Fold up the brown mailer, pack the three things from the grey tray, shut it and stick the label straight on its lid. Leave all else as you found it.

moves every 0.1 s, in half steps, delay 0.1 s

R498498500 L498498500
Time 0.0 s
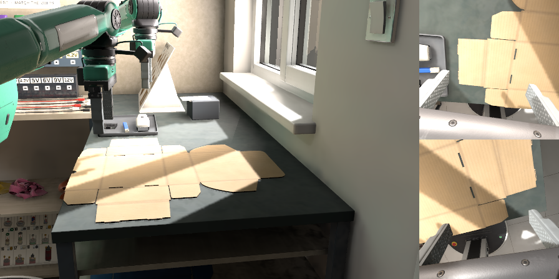C516 R446553464500600500507500400110e419513376 L455546557499600500507500400110e411503636

B495500502
B483501508
B467502515
B455503520
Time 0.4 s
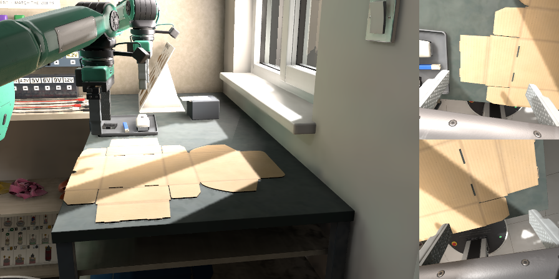C516 R443554465499600500508500400110e417513377 L450547558498600500509500400110e406503637

B448503522
B449502522
B457502520
B470501514
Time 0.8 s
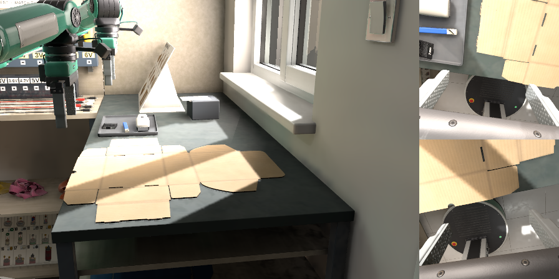C516 R421552472501600500515500401110e404513382 L423546566499600500515500401110e376503641

B486501506
hold
hold
hold
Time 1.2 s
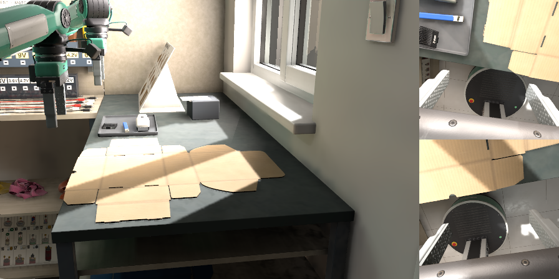C516 R418553474500600500517500401110e399513385 L418547567499600500517500401110e365504642

hold
hold
hold
hold
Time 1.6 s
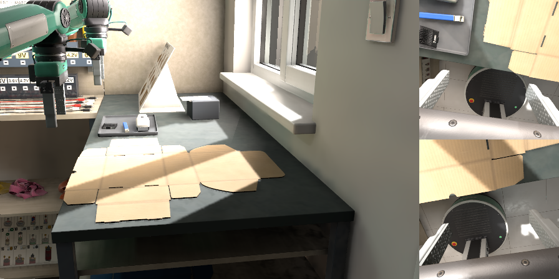C516 R417553474500600500517500401110e399513384 L417546567499600500517500401110e365503642

hold
hold
L529520495500500500460
L561542491500500500460
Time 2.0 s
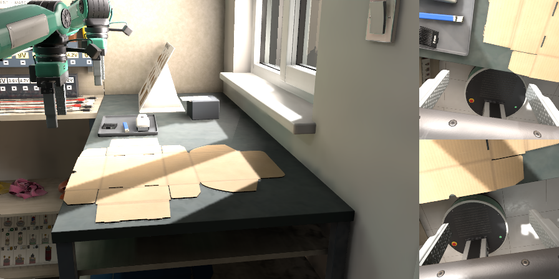C516 R417553474500600500517500401110e399513384 L418547567499600500517500401109e365503642

L574552489500500500460
L574550491500500498460
L570548490500500498460e538524466
L570548490500500498461e539522462
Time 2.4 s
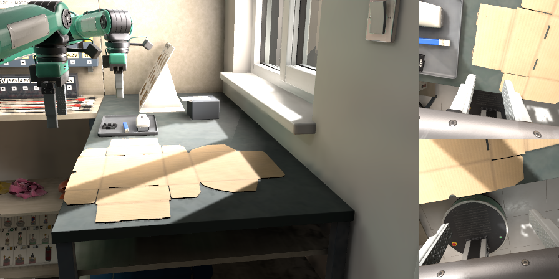C516 R418553474500600500517500401110e399513384 L434558565499600500517500401028e374509636

L572548491e539526460
L572550489e540528456
L574550489e540530452
L567546492e536528454
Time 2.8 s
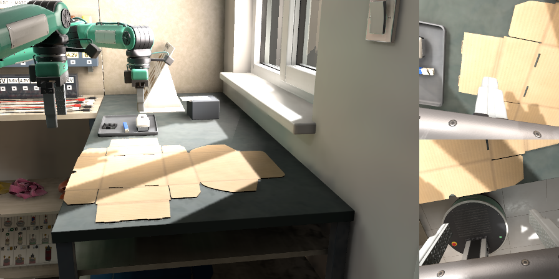C516 R417553474500600500517500401110e399513384 L450569563499600500517500401000e382514627

L541526495
L512506499
hold
L496498502500500498500
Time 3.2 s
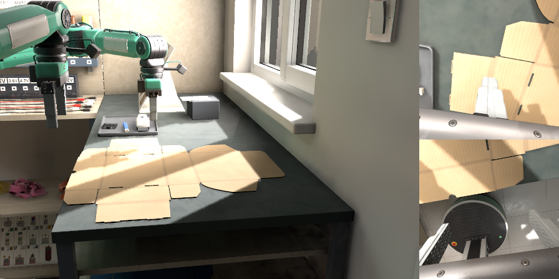C516 R417553474500600500517500401110e399513384 L458574562499600500517500401000e387517621

hold
hold
R498500504502502500500
R495500507503504504500
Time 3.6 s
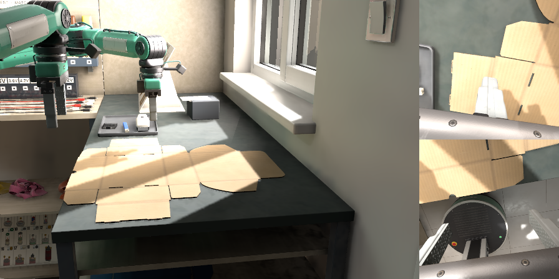C516 R417553474500600500516500401110e399513384 L458574562500600500517500401000e387517621

R492502513507508509500
R489504523513516512500e502504502
R486504531516522516500e502504502
R485502537519526523500e502506500
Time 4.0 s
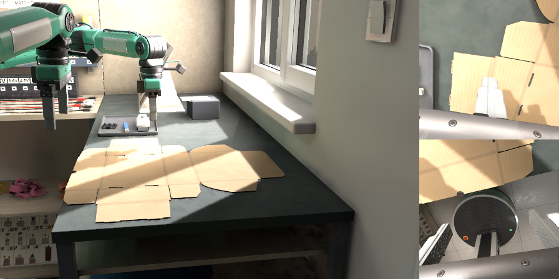C516 R416554478493599507507508401110e399513384 L458575562500600500517500401000e387517621

R487500545523532527500e502508500
R488496553526538533500e502508500
R489490559527546540500e502512498
R497482562529552544500e502516498
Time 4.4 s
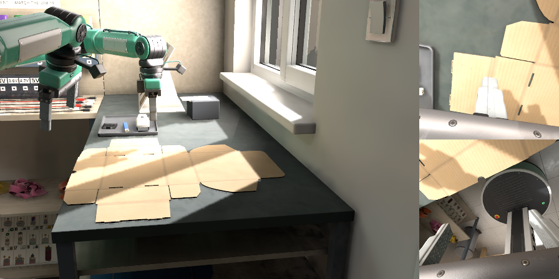C516 R414554488476592529477524406110e399514384 L458574562500600500517500401000e387518621

R506474567530558552500e502516498
R520466569529564560500e504518500
R540458567528572566500e502518498
R561452564529576574500e500518496
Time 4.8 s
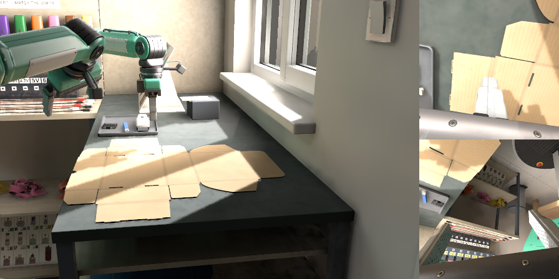C516 R417548503463569562428521434110e400517384 L458574562500600500517500401000e387517621

R584450555530580582500e500518496
R612452540530584588500e502516500
R638460521529586594500e502522498
R659476499532588603500e502524498
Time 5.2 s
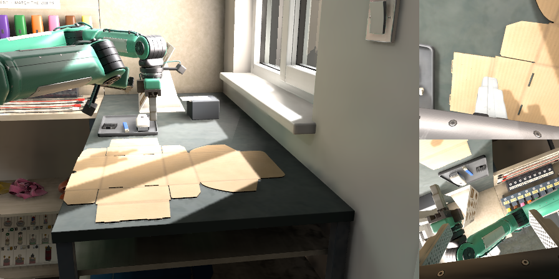C516 R438538513480532593404473489110e400520383 L458575562500600500517500401000e387517621

R679496471535590607500e500518498
R686518444536590605500
R667524432534586589500
R620510438525576557500
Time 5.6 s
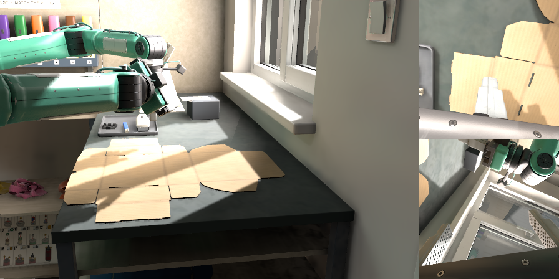C516 R477539505531510595459411523110e400524382 L458575562500600500517500401000e387518621

R574492451511564529500
R550486454502558520500e498468502
R536492450498556520500e498472502
R525506443493554521500
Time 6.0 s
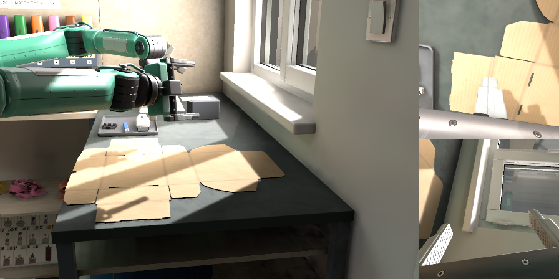C516 R494539493569515571495403525110e398521381 L458574562500600500517500401000e387517621

R516514433489554521500
R507520428491554525500
R505526426500556534500
R505532426511562544500
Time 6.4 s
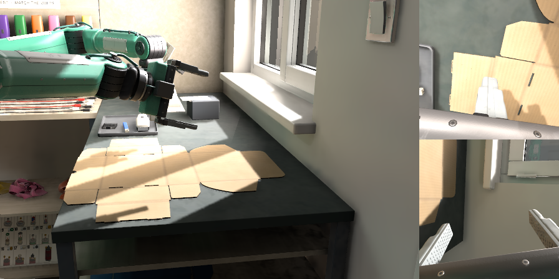C516 R497543478587533537524407526110e397514381 L458574562500600500517500401000e387517621

R500538430520566549500
R492544433530570554500
R489546438540574553500
R484546450544576552500
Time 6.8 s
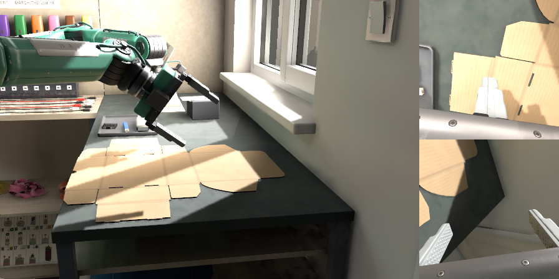C516 R497552462578562504562423486110e399511384 L458574562500600500517500401000e387517621

R476544463542574549500
R469536474539570545500
R462530483533564542500
R459522491527558540500
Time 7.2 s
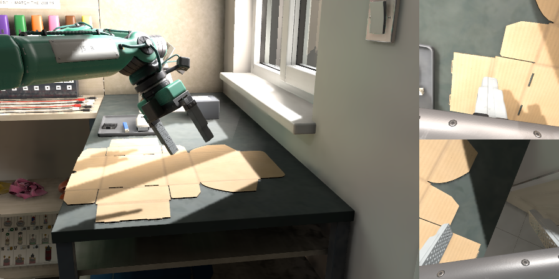C516 R492562454549587492560460431110e402513388 L458574562500600500517500401000e387517621

R460514499522550537500
R461508503518544534500
R463504506516538532500
R467502504513532528500
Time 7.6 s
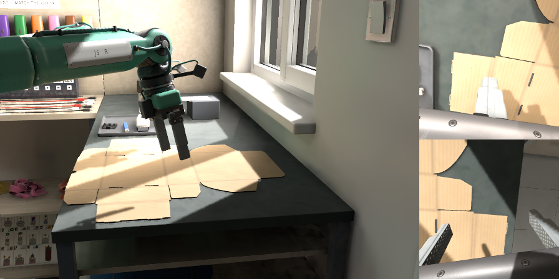C516 R483565454520598494537487408110e405515391 L458574562500600500517500401000e387517621

R473498505509526523500
R477496507506520519500
R481496506505514513500
R487496505503510508500
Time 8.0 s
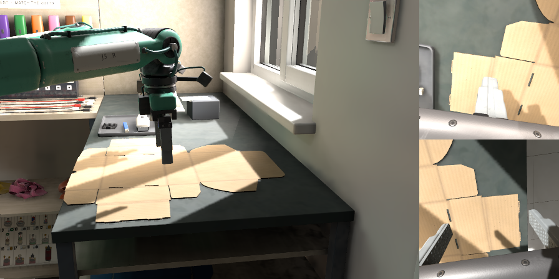C516 R478565455503600499520498402110e407516393 L458574562500600500517500401000e387517621

hold
hold
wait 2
R496496502
hold
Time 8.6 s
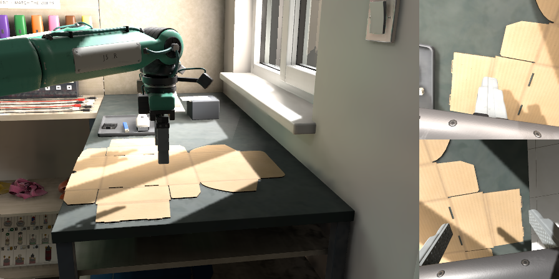C516 R477565455500600500517500401110e407516394 L458574562500600500517500401000e387517621

hold
hold
R510522503500500500460 L510516503
R522548505500500500460 L522534505
R528562505500500500460 L528542505
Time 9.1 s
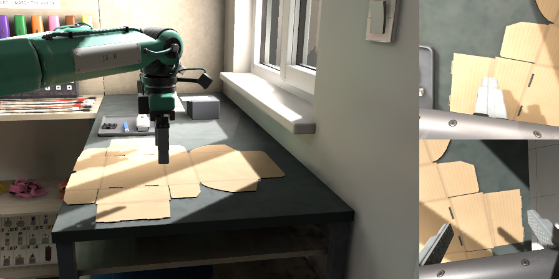C516 R478567455500600500517500401096e407517394 L459576562500600500517500401000e387518621

R528560505500500500460 L528540505
R523556507500500500460e517522526 L526538505
R523556507500500498466e519520528 L525538507
R526556505 L525538507
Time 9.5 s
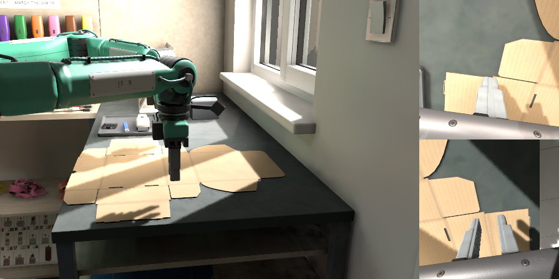C516 R484581456499600500517500401015e411523399 L465585563499600500517500401000e390524617

R524556505 L524538505
R514546504500500500500 L514536502
R502532502 L502530502e503512492
R498514500 L496514502e503502494
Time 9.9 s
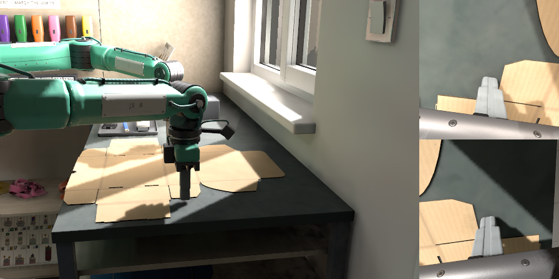C516 R489593457500600500517500401000e413529403 L470594564499600500517500401000e392529613

R496508500 L496510502e503506494
Le503510494
hold
L496510502500500500500
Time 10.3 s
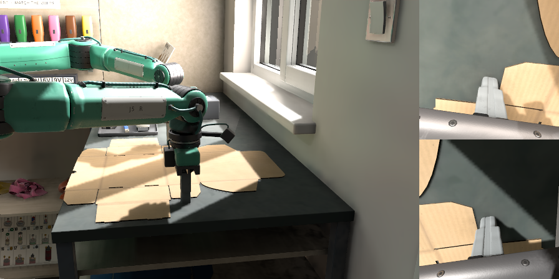C516 R489594457501600500517500401000e414530403 L470595564500600500517500401000e393528613

hold
hold
R495506507 L497508494
R494504513 L499506488
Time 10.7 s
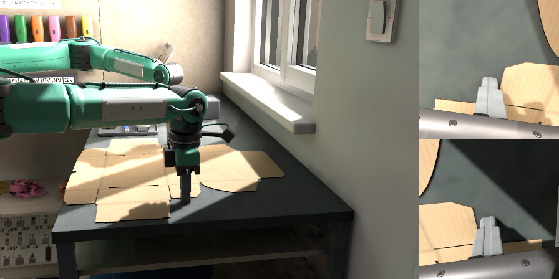C516 R489594457500600500517500401000e414530403 L470595564501600500517500401000e392529613

R493502521 L500504480
R493500523 L501502476
R494500515 L498500482
hold
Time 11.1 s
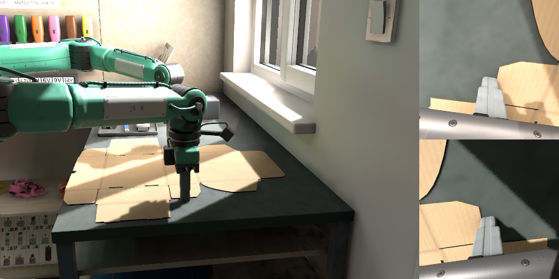C516 R489594460500600499517499401000e414530405 L471595562500600501517501402000e393529611

hold
R495494511 L497494490
R495486509 L497486490
R495476511 L497478490
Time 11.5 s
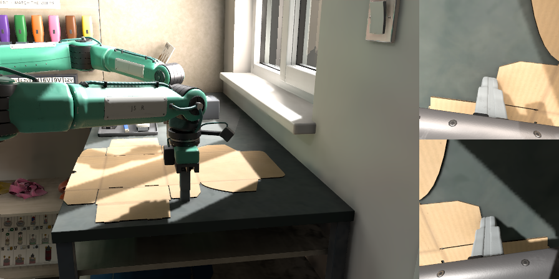C516 R489594460500600499517499401000e414530404 L471594562500600502517502402000e393528611

R494472513 L497474488
R494472515 L497474488
R494472517 L500474486
R494472519 L500472482
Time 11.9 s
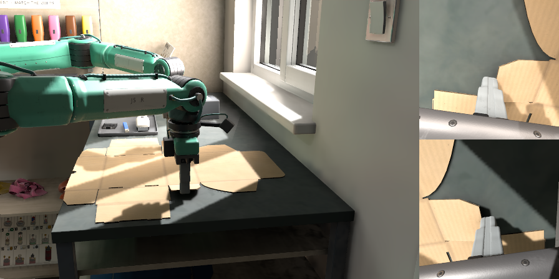C516 R489589460500600499517499401000e414528404 L471590561500600501517501402000e393526611

R493474523 L498472480
R493476525 L499476478
R493482521 L500482480
R498500498 L496502503e500502502
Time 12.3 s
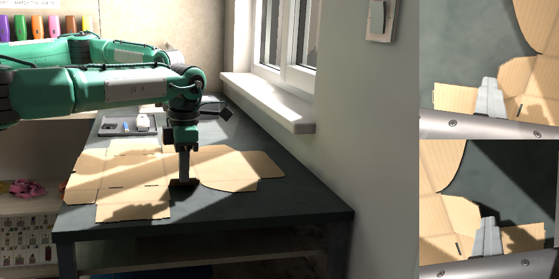C516 R488583463500600499517499401000e415526406 L471584558500600501517501402000e394524609

R503524474 L493524527e491512521
R503542472 L492542529e494522519
R498546486e500518498 L494546517e499524508
R496534498 L495536505
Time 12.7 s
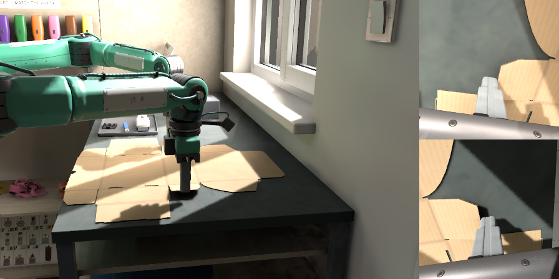C516 R489590459500600500517500401000e414528404 L471590562500600500517500401000e393526612

R498518504 L498520496
R497508510 L499508490
R495500511 L499500488
R495484511 L499484492
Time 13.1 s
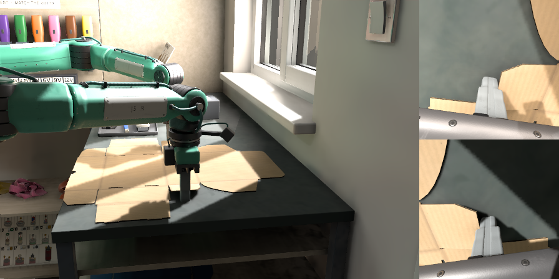C516 R489594460500600500517500401000e414530404 L471595561500600500517500401000e393528612

R497470512 L499470492
R496464514502500500500 L499464490498500500500
R494464515504500500500 L499466488496500500500
R494464519506498501500 L502466484492500499500
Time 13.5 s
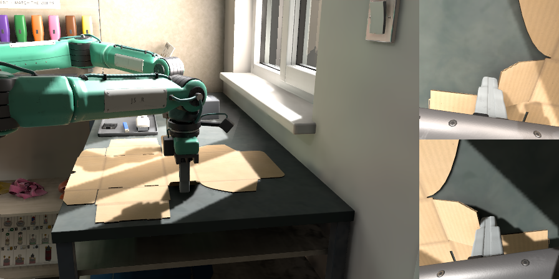C516 R488589462500600501517501401000e414528405 L471589559500600499517499401000e393526611

R495466524508500501500 L503468478490500499500
R493474527512500501500 L501474474488500497500
R492482529514500502500 L501482472488500497500
R492488531512500501500 L502488468488500499500
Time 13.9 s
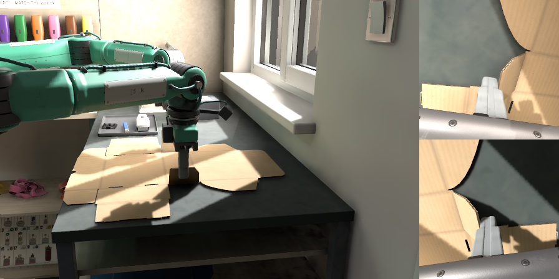C516 R488583467499600508517508402000e414527405 L472583554502600492517492402000e394525610

R491490537510500501500e508500519 L504492464490500499500e511500479
R491494543506500503500e511498524 L505494458492500499500e510500471
R488496547504500500500e513502528 L505494456
R490500545502500500500e509504525 L505500456498500500500
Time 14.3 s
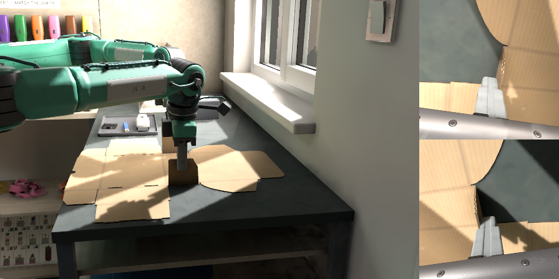C516 R486581475497599515517515403000e415526407 L473582546502599485517485403000e395525607

R491504541 L505504460
R491510537 L505512462
R492516535496500500500 L504518466502500498500
R492524533 L502524468504500500500
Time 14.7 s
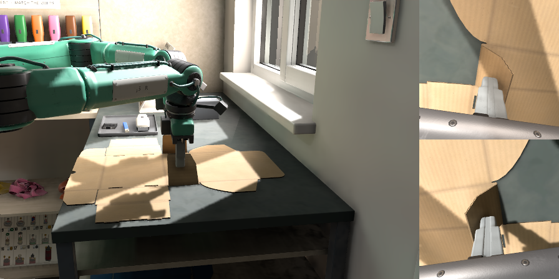C516 R485583484497599515517515403000e417527412 L475584537502599485517485403000e398526599

R492530529496500500500 L501530474506500501500
R493536521496500500500 L500536480
R494536515496500498500 L500536486504500500500
R497522510496500498500 L499522494
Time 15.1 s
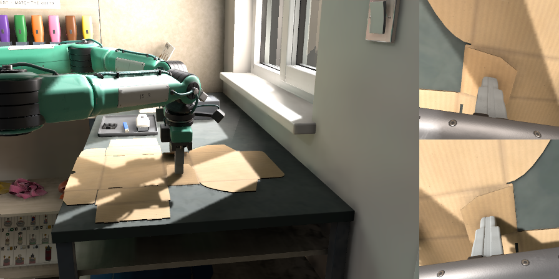C516 R484590490498599511517512402000e419530417 L476591531502599489517489402000e400529593

R498502502 L498502500
R499472494498500500500e501482506 L497474508502500500500
R502444482496500500500 L496446520504500500500e495470505
R505434460496500500500 L489434543e493458525
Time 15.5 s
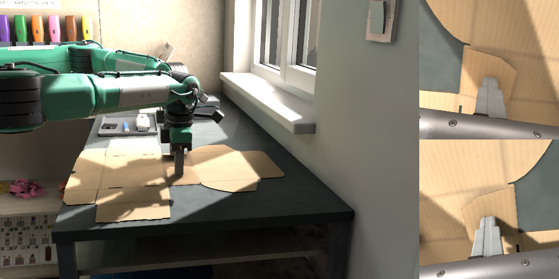C516 R484588489498600509517509402000e419529418 L476589532501600491517491402000e400530591

R507444438496500500500 L486444565504500500500e487468541
R511470427496500500500 L484470579506500501500e484488550
R505490422496500500500 L479490576504500500500e481498558
R466502435494500499500 L447502552504500500500e476496566
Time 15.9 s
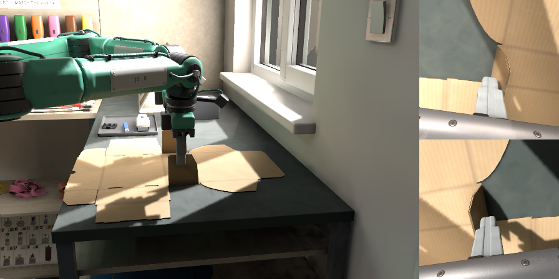C516 R486579475499600506517507402000e417523411 L473580546501600494517494402000e397523600

R423504450 L413504524504500500500e469492571
R403502456496500500500 L394504509504500500500e468492567
R402504458496500500500 L392506507504500502500e469496559
R404506460494500499500 L394508509504500502500e469498553
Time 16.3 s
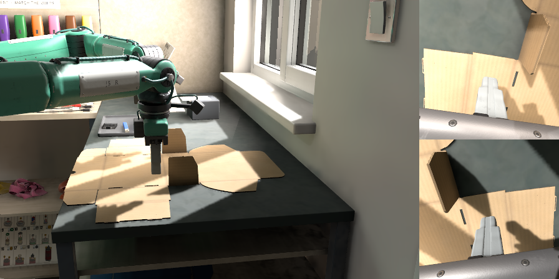C516 R470580464500600503517503402000e409523395 L455581551501600497517497401000e390520617

R404510460 L396510510504500502500e468498550
R404512460498500502500 L398514508e468498547
R404518460498500502500 L398520508e469500543
R406526460 L398528508e469510543
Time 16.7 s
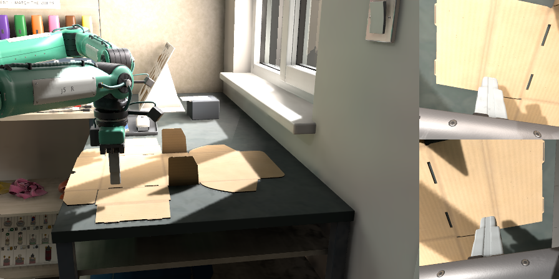C516 R450583455500600501517500401000e397523380 L432584553501600499517499401000e382519629

R414528465 L407530507
R446518479 L441518505
hold
hold
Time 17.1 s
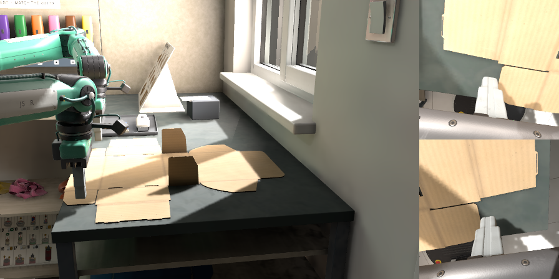C516 R435588449500600500517500401000e387526369 L416589554501600499517499401000e376521636

L500500500502500500500
hold
R496496500
hold
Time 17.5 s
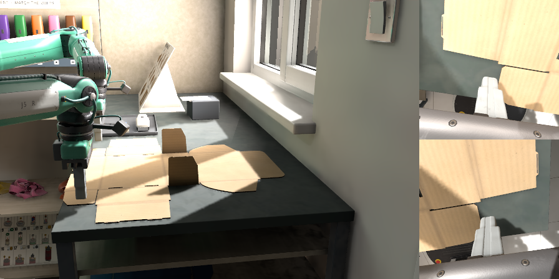C516 R435588449499600500517500401000e387526370 L417589554500600500517500401000e376521636

hold
L498500502
hold
L498498502
hold
L498498502
hold
R498506502 L496506500
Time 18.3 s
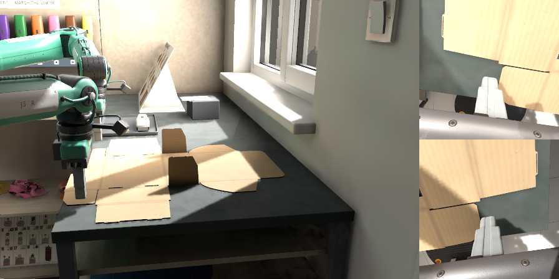C516 R435588448499600500517500401000e387526369 L417589554500600500517500401000e376521636

R498520500 L496518498500498500500
R500528500500498498500 L496526498
R500528500 L498528498
R497518508 L499520494
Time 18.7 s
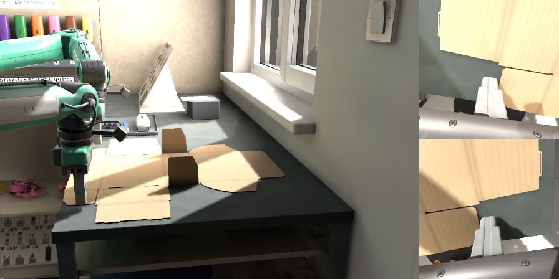C516 R436592448500600500518500402000e387528369 L416592554500600500518500402000e377523636

R494506517 L500508484
R493500521 L500504480498500500500
L502504484
hold
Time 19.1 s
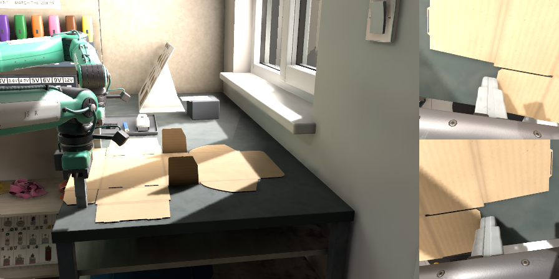C516 R435594451500600500518500402000e388529371 L416594552500600501518501402000e379524634

hold
R497494510502500500500 L501496490
R497486510 L501488492
R497478512 L499478492
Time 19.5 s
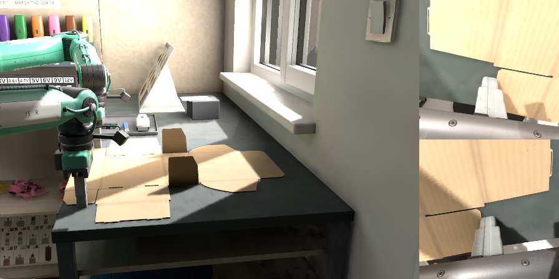C516 R435594451501600499517499402000e389529371 L417594552500600502518502402000e379524634

R494474513 L497474490e500482496
R494472515 L497474488e503482492
R494474515 L500474486e502490496
R494474519 L500474484
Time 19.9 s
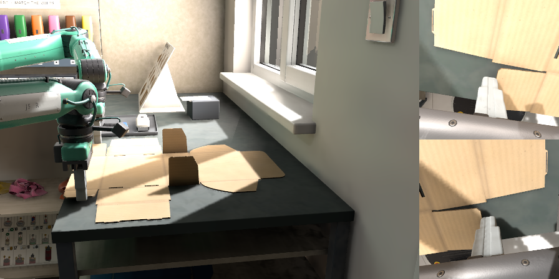C516 R435589451501600499517498402000e389527371 L417590551500600501518501402000e379521633

R493474521 L500474482
R493476523 L501476478
R494482519 L500482482
R498504496 L497502506
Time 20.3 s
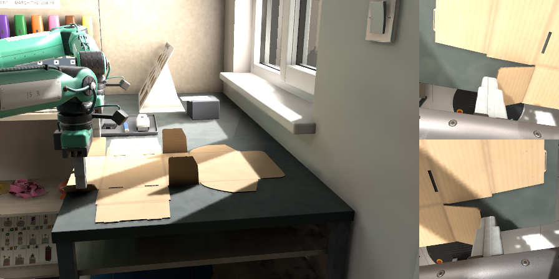C516 R434584454501600499517499402000e390525373 L417584549500600501518501402000e380518632

R503526474 L492524529
R503540472502500500500 L492540529
R500544484 L494546515
R500538496 L498538504
